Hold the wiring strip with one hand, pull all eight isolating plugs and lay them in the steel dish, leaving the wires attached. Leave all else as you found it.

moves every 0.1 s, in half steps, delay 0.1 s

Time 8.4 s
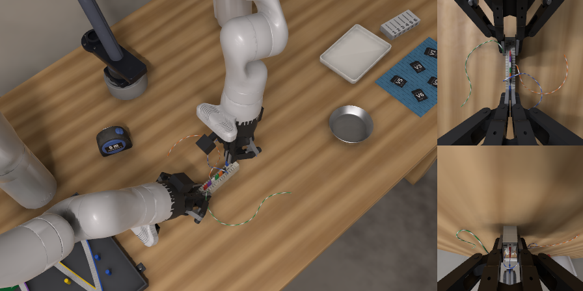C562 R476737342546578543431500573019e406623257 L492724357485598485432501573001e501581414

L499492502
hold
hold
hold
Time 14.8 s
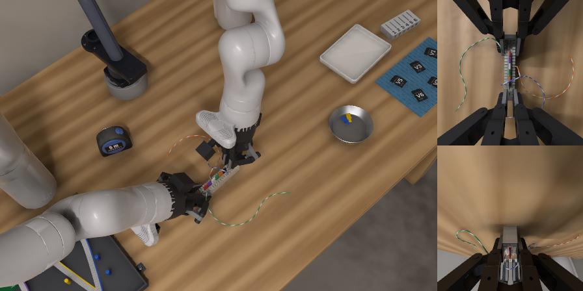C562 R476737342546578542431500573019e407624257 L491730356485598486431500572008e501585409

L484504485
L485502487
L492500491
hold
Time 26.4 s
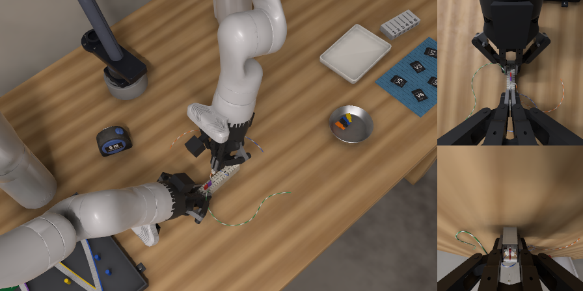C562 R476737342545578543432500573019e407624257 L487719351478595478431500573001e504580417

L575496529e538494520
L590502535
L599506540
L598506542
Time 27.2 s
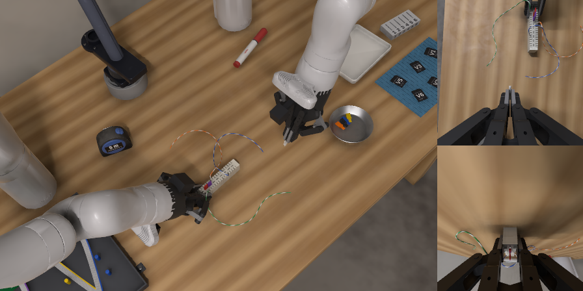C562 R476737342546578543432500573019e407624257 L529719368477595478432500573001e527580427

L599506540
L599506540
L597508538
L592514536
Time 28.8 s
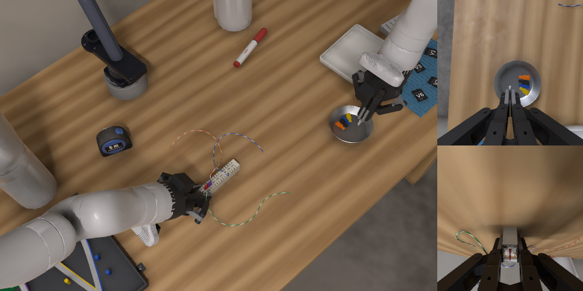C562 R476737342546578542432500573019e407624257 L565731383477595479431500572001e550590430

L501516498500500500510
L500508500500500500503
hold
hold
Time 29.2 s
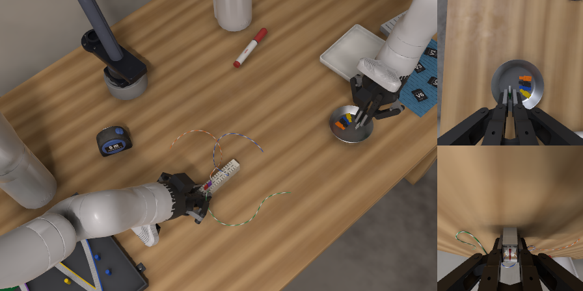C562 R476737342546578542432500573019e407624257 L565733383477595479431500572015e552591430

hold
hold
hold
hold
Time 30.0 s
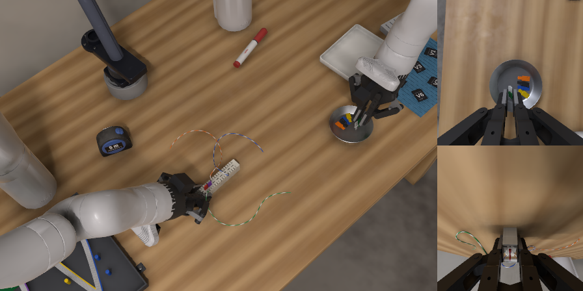C562 R476737342546578542432500573019e407624257 L564733384477595479431500572008e551590431

L484470512e471476512
L477466506
L465468498
L447478482
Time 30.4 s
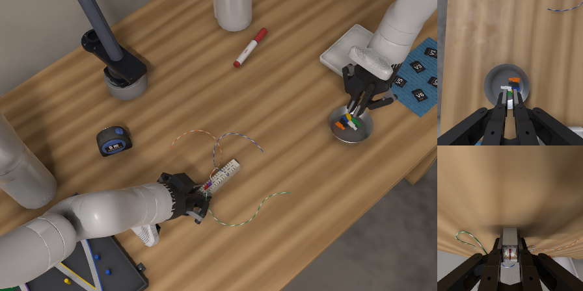C562 R476737342546578542432500573019e407624257 L558726385478595479431500572008e544585433

L427486466499500502500
L415492458
L409490454498500501500
L406492453
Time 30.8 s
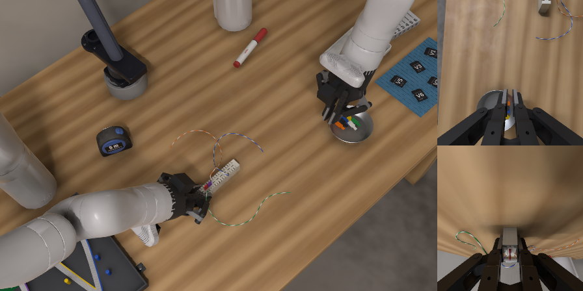C562 R476737342546578542432500573019e407624257 L540723377476595478431500572008e535582430

L406490451e449490476
L406490453e447492474
L407490453498500501500e451494477
L407490453e452496479
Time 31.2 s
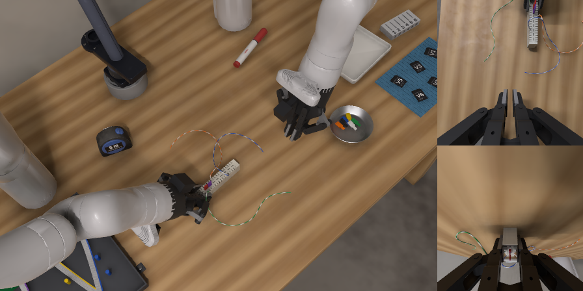C562 R476737342546578542432500573019e407624257 L519721366476594477431500572008e524580425

L407490453498500501500e452498477
L406490453e451498477
L408490452498500501500e449500476
L409490454e451502477
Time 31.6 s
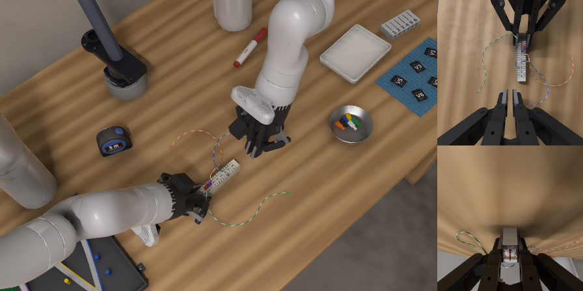C562 R476737342546578542432500573019e407624257 L498719355475594476431500572008e513579420

L415492458e452504477
L427496464498500501500e460506480
L445506473e471510479
L467526484e490516472
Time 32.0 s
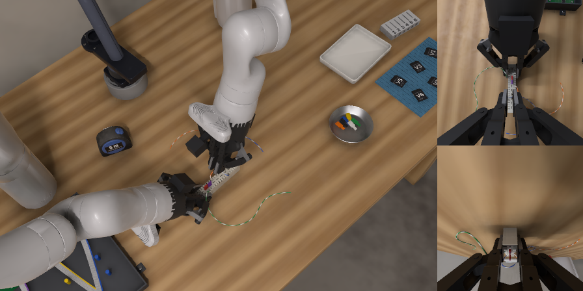C562 R476737342546578542432500573019e407624257 L482719347475594475431500572008e503581415

L482542490e507524462
L495546496499500502500e517526465
L500538500
R497518497 L502530501
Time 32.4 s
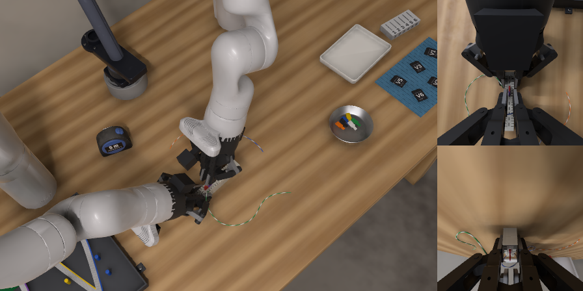C562 R476737342546578542432500573019e407624257 L480728346474593476431500572008e505586407

L500524500
L500514500
hold
hold
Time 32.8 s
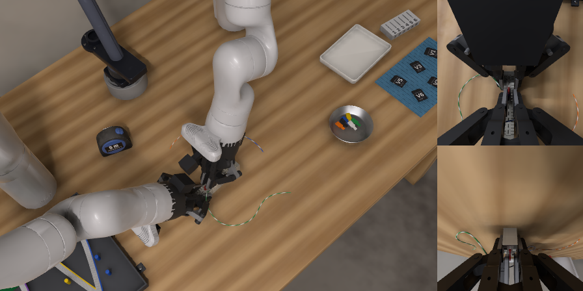C562 R476737342546578542432500573019e407624257 L480731346474593475431500572008e507588405

hold
L502500499
hold
L502500499
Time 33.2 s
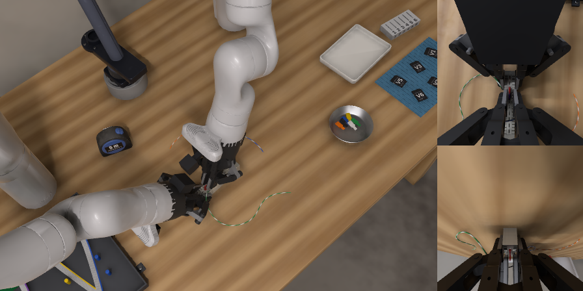C562 R476737342546578542432500573019e407624257 L480731346474593475431500572008e507588405

hold
L501500498500500500492
hold
hold
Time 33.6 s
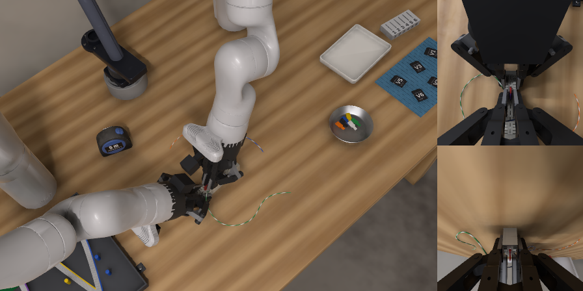C562 R476737342546578542432500573019e407625257 L480731346474593475431500572001e507588405

hold
hold
hold
L500498500
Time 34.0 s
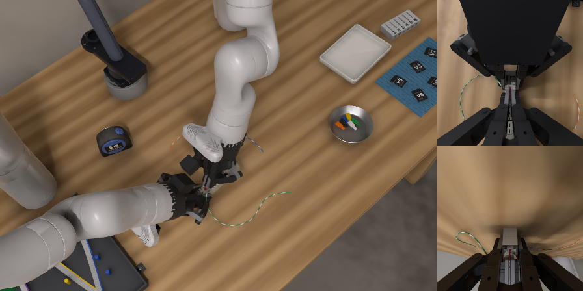C562 R476737342546578542432500573019e407624257 L480731346474593475431500572001e507588405

L501492498
L501486498498500499500
L501480496
L501476496
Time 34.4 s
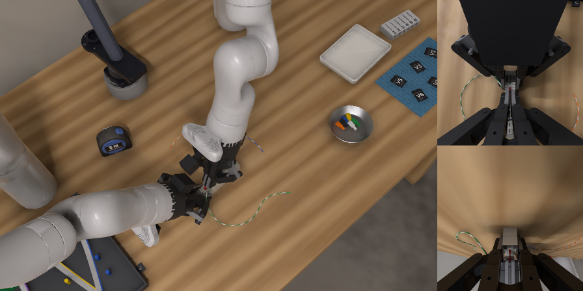C562 R476737342545578542432500573019e407624257 L480730346474593475431500572001e506587406

L501474496
L501484504
L499484504
L499484502
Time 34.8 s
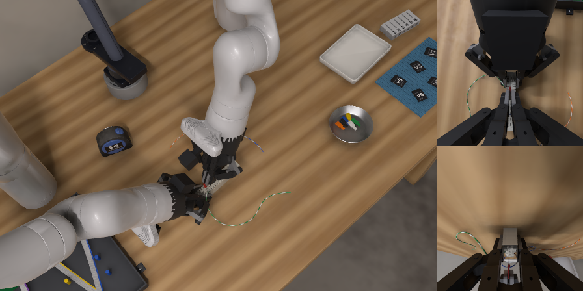C562 R476738342545578542432500573019e407624257 L481724345474593474431501572001e505584410

L499490502502500501500
L499494502
hold
hold
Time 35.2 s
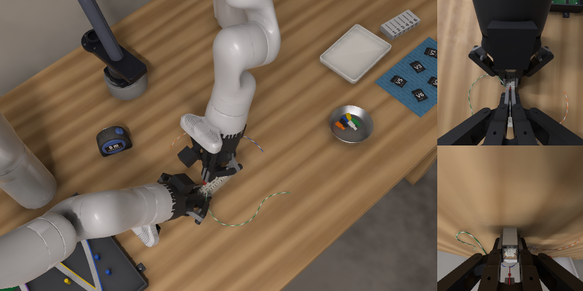C562 R476738342546578542432500573019e407624257 L480723346474593475431500572001e504583411

hold
L504486501
L511472503
L530472511
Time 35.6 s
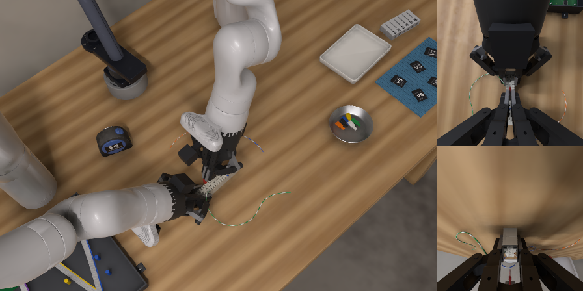C562 R476738342545578542432500573019e407624257 L482719346474593474431501572001e504582414

L550488521
L574496531
L589502539502502501500e550496521
L597504539e554498522
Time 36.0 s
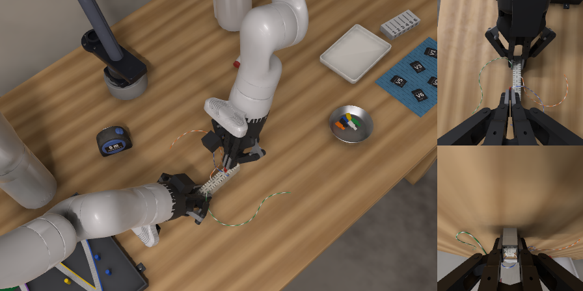C562 R476738342546578542432500573019e407624257 L494718352474593475431500572001e510580418

L599506540e554500522
L599508540e554502522
L599506540e554504522
L599506540e552506522
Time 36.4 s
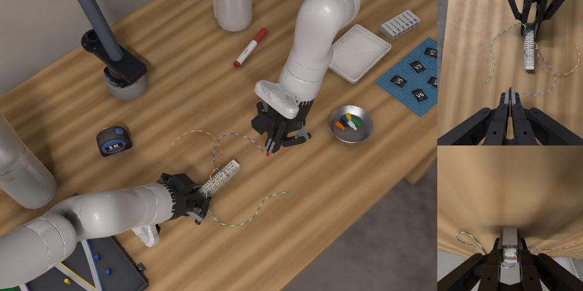C562 R476738342545578542432500573019e407624257 L519719362474593475431500573001e525580424

L601506541e548508521
L598506542e549510519
L599506540e549512519
L597510539e550516515
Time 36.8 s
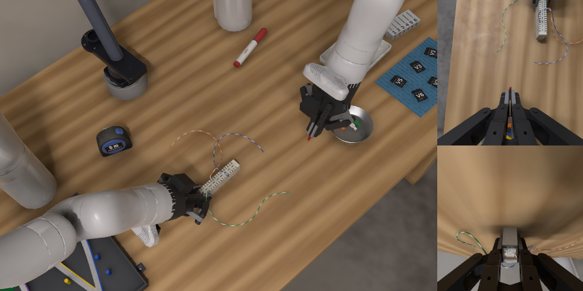C562 R476738342545578542432500573019e407624257 L541720371474593475431500573001e536582429

L591514538e550520513
L574524531e548524506
L558532524e544526501
L537530515e534522498
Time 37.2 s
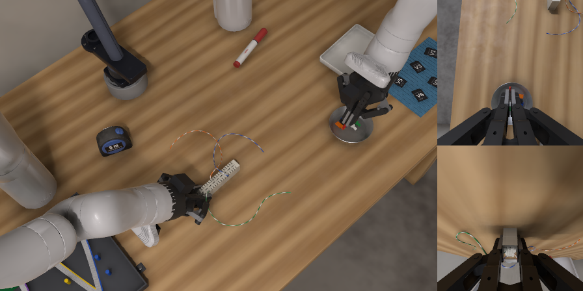C562 R476738342545578542432500573019e407624257 L558725378474593476432500573001e547587431

L522522509e521514498
L510510501e507506496
L504504501
hold
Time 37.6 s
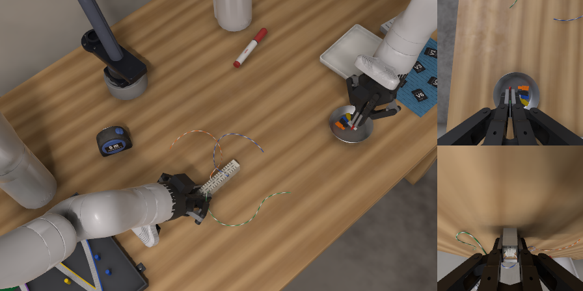C562 R476738342545578542432500573019e407624257 L561728379474593476431500573001e550589431

hold
hold
L498510499
L500522500
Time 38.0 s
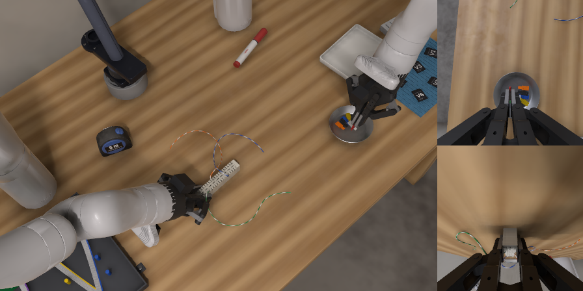C562 R476738342545578542432500573019e407624257 L561729379474593475431500573001e550589431

L500524500
L502516501498500499510
L500510500500500500503
hold
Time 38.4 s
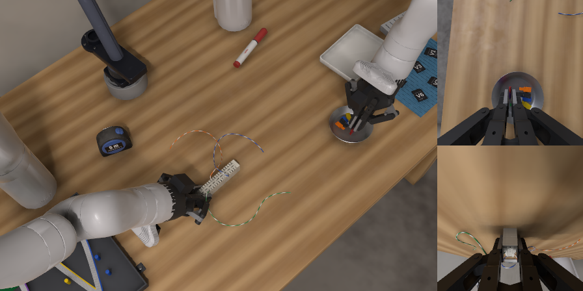C562 R476738342545578542432500573019e407624257 L561733379474593475431500573015e553592430

hold
hold
hold
hold
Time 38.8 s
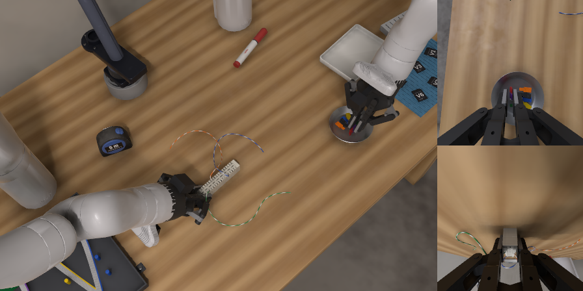C562 R476738342545578542432500573019e407624257 L561733379474593476431500573008e552592429

hold
hold
R498510499499500502500 L493500508
R498502501500500500500 L487498515
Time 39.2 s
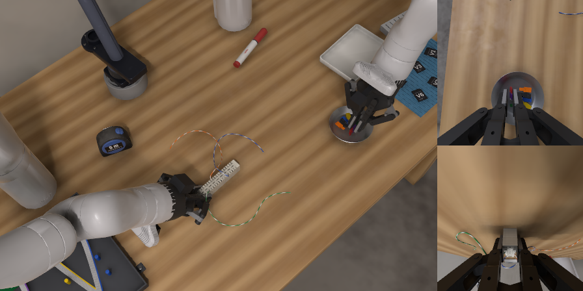C562 R476738342545578542432500573019e407624257 L560733379474593476431500573008e552592430

R498496501501498498500 L485482516
R499492502502498499510 L486462512500500500540
R500492500502500499509 L492436506500500500540
R500498500500500500500 L498422501500500500540
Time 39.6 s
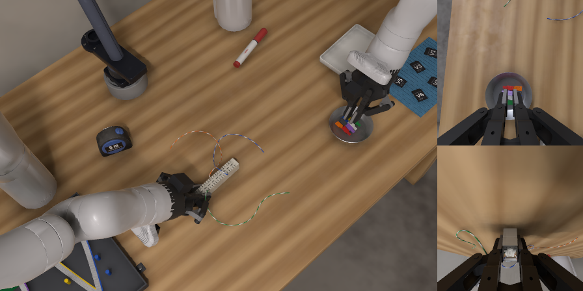C562 R476736342546578543431500573028e405623257 L558725382474593475431500573010e546586435

R499500502 L506420495500500500540
R499498498 L506432493501502502524
R490494491 L507448492e474486505
R480490482 L504468493
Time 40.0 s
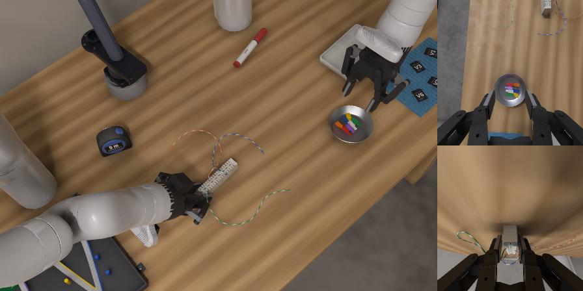C562 R475736341546578543431500572028e404622258 L559709381474593475432500573051e538579439

R471480472 L503484497500500500500
R467468469500500500523
R476452476
R486440485
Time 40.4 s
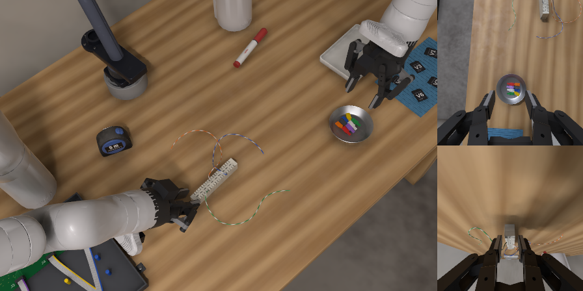C562 R468729335546578543431500573040e395606266 L559707381474593475432500573051e537579439

R492438491
R495446494
R497460497
R499474498
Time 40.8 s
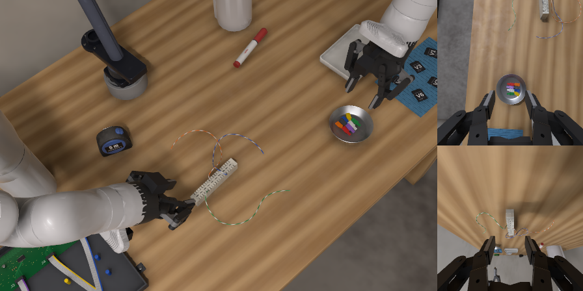C562 R467717334546578543431500573051e391588284 L559707381474593475432500573051e537579439

R501488498
hold
hold
R500500500
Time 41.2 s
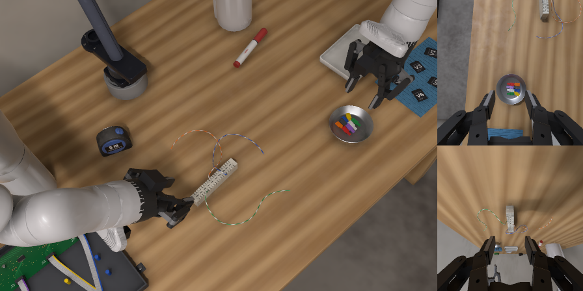C562 R467715334546578543431500573051e391586286 L559707381474593475432500573051e537579439

hold
hold
hold
hold
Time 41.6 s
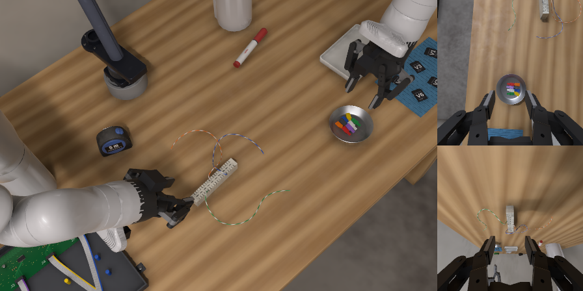C562 R467715334546578543431500573051e391586286 L559707381474593475432500573051e537579439

hold
hold
hold
hold
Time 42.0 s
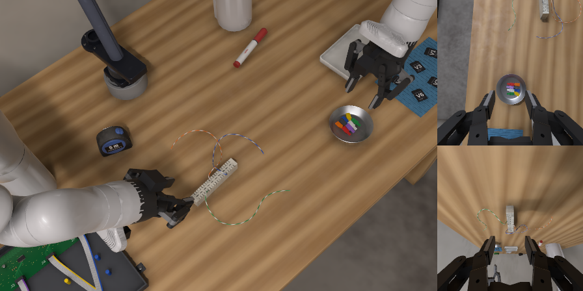C562 R467715334546578543431500573051e391586286 L559707381474593475432500573051e537579439

done
